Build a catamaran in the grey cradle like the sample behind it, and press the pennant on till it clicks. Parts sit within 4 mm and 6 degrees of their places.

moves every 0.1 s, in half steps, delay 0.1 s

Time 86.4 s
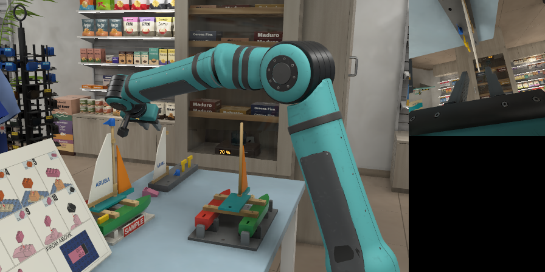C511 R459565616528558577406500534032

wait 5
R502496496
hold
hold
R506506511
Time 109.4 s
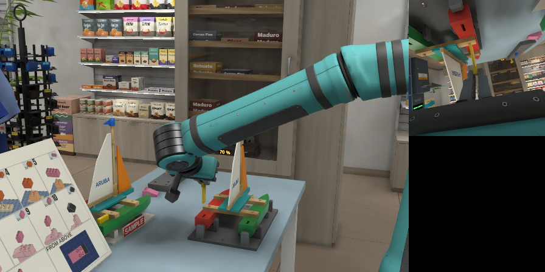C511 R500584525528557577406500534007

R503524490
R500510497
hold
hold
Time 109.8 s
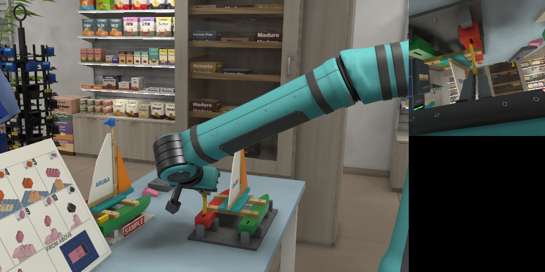C511 R500586525528557577406501534007

hold
hold
hold
R501498502
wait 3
R502500499
hold
R500504500500500503500
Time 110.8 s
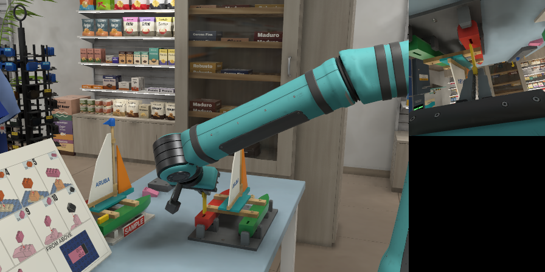C511 R500586525528557577406501534007

R500506500
R500510500
R502510499
R502510499
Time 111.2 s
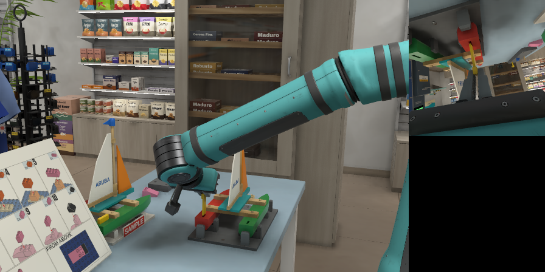C511 R500588525528558577406500534007

R503510500
R503512500
R503512500
R502510499
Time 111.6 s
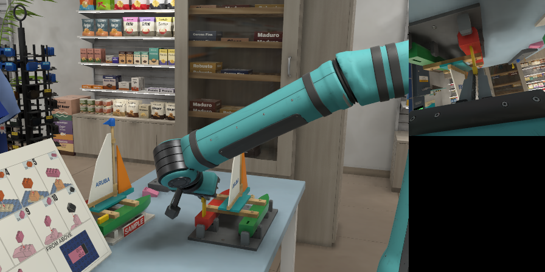C511 R500591525528558577406500534007

R502510499
R502510499
R502512499
R502512499
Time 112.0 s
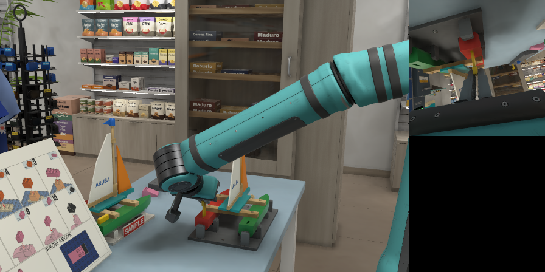C511 R500593525528558577406500534007

R502512499
R502510499
R502510499
R502510499
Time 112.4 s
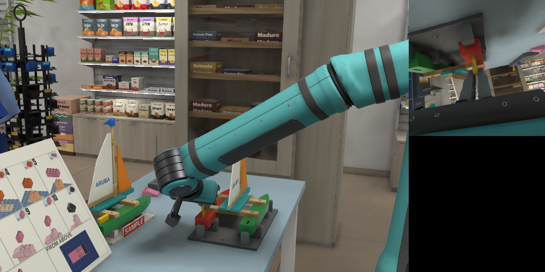C511 R500595525528558577406500534007

R502512499
R502512499
R500512500
R500510500
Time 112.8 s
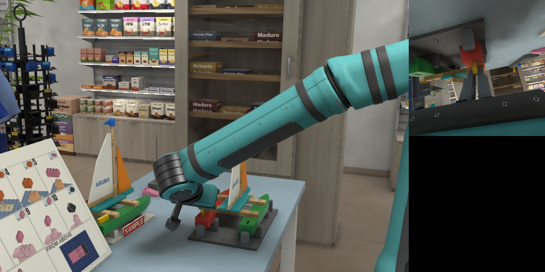C511 R500598525528558577406500534007

R503510500
R503510500
hold
hold
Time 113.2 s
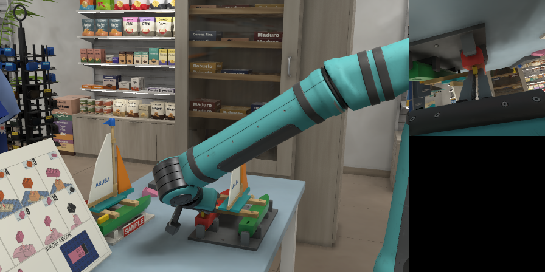C511 R500599525528558577406500534007

R503502500500500500517
R503500500
hold
hold
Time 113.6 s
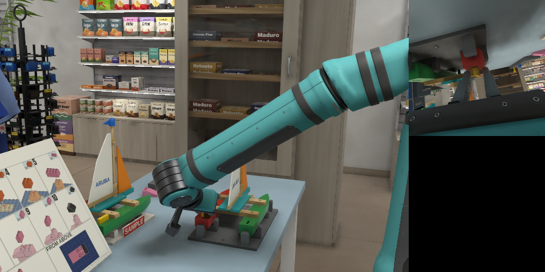C511 R500599525528557577406500534024

hold
hold
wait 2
R500486493
R497474492
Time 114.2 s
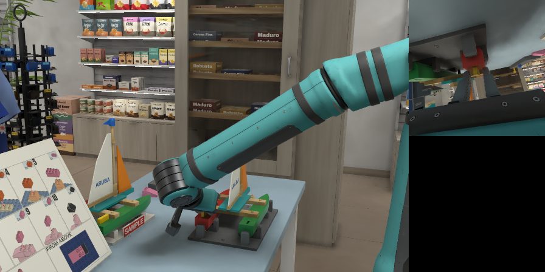C511 R500598525528557577406500534024

R492458509
R487450540
R484456582498500501500
R481466616497500502500
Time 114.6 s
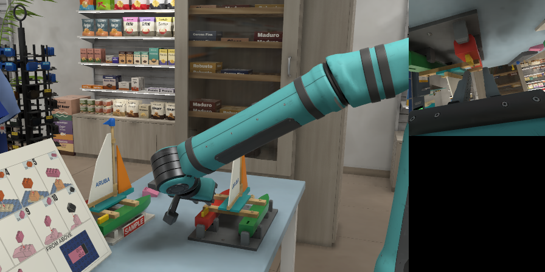C511 R498591531528558577406500534024

R482478638497500502500
R484484646497500502506
R485488648497500502500
R485490648497500502500
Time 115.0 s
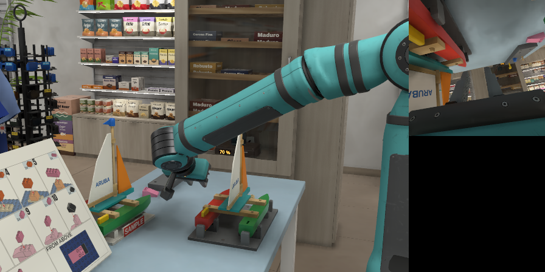C511 R494588559527561574406500535030

R485492645495498504500
R485492645495498504500
R486492647495500504500
R485494647496500501500
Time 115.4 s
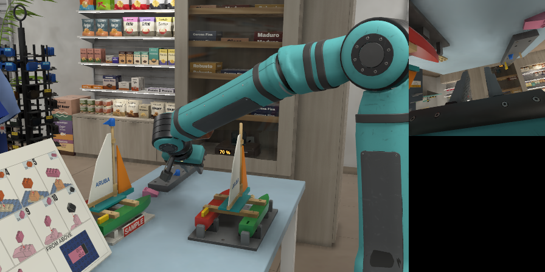C511 R492587582526564572406499534030

R485494647496500501500
R485494647497500502500
R486494645495500503500
R486496645495500503500
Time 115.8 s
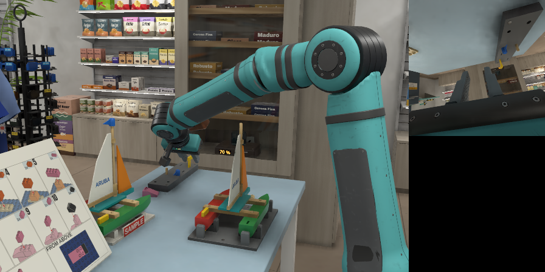C511 R488587612525568569406500535030

R486496645495500503500
R484496646497500502500
R485498645497500502500
R485502642
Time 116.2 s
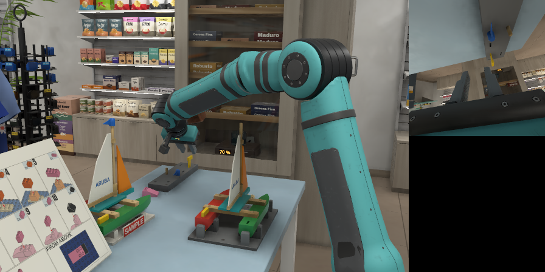C511 R486587634525570567406500535030

R489508630498498501500
R494514609
R498518574
R502520542
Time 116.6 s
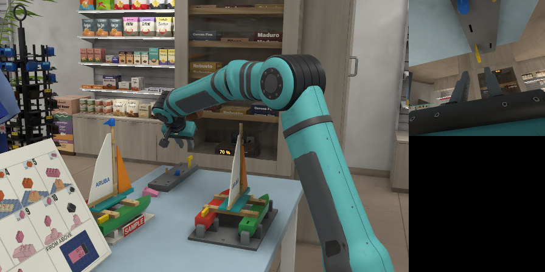C511 R484589655524571566406500534030

R504514517
hold
hold
hold
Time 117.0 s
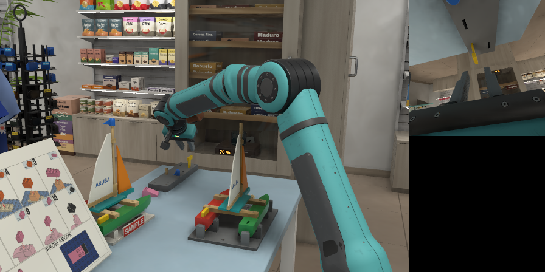C511 R485592657524571567406499534030

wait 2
R501496497
R499496496
hold
R501496497
hold
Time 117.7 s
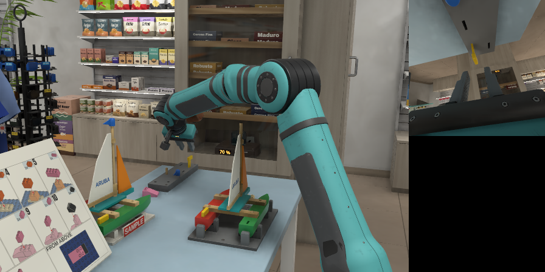C511 R485592657524571567406499534030

hold
R502506503
R504518509
R509532516
R510540522
R511538519
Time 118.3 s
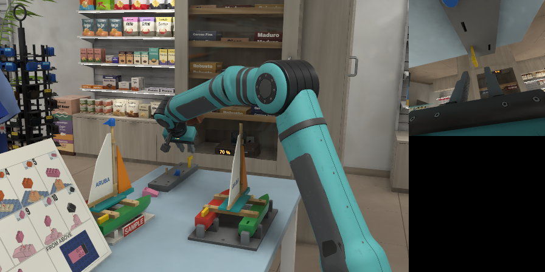C511 R485597660524571567406499534030

R509530516
R506516508
hold
hold
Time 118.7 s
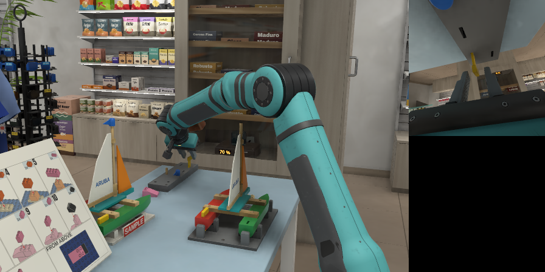C511 R486601662524571567406499534030

hold
R502496499499500498470
hold
hold
hold
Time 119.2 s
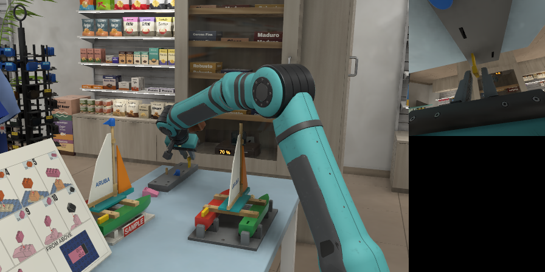C511 R486601662524571566406500534007

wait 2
R501492497
R501482497
R501470497
R502458499
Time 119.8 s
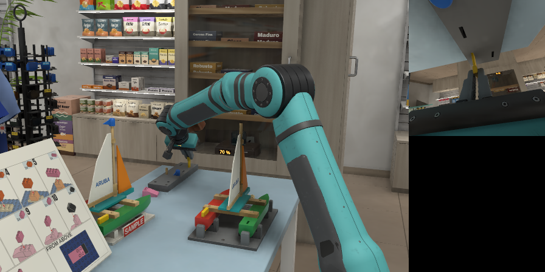C511 R486599662524571566406500534007

R502456499
R503462498
R502472496
hold
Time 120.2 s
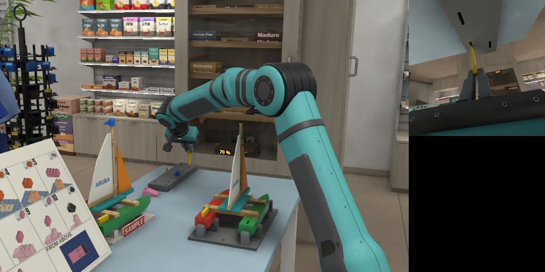C511 R487594662524571566406500534007

hold
hold
hold
R502484496
R504468488
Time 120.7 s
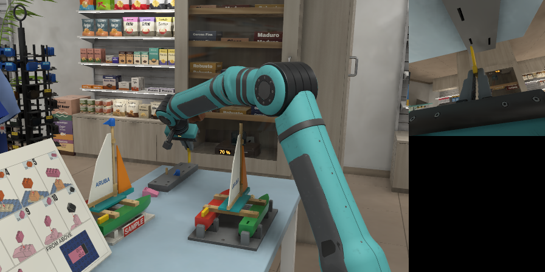C511 R486592662524571566406500534007

R510444469
R514426447
R523408424
R526398407
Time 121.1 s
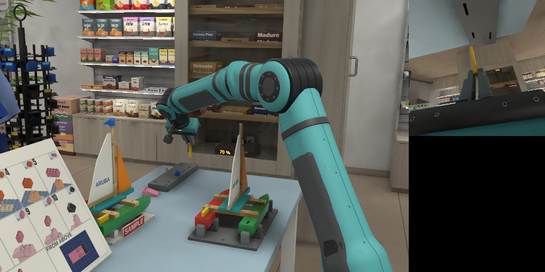C511 R488581655524571566406500534007

R529394398
R529396390
R531404386
R532408381
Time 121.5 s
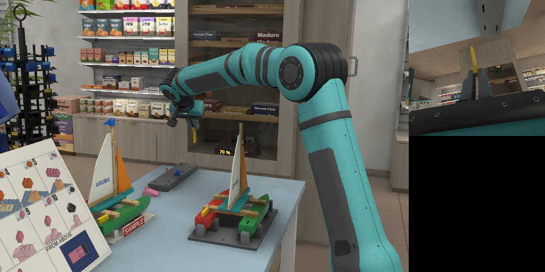C511 R493565638524571567406500534007

R534412377
R535416374
R537422373500502500500
R537424373
